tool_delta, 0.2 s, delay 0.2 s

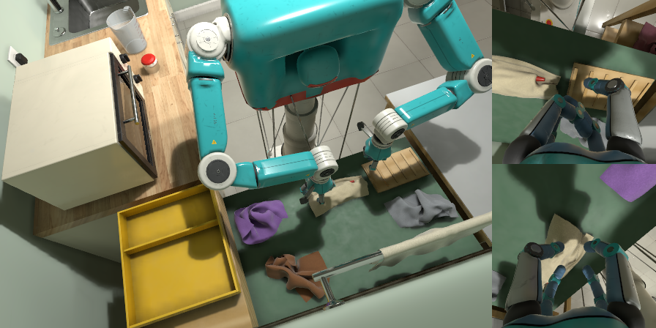R 111 944 378, 1 100 0, -13 0 99, 44, tips 0 -28 123, 28 0 123, 0 29 123, -28 0 123. L 306 938 477, 1 100 0, 25 0 97, 35, tips 0 28 123, -17 0 77, 0 -20 123, 12 0 98. Base. Camera 1773, -12 88 46, 99 14 0

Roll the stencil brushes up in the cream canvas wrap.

R524503504500500478500t500501500i500500500m500500500 L514481513500500474499t500500500i500500502m500500500r507500490 B500500500
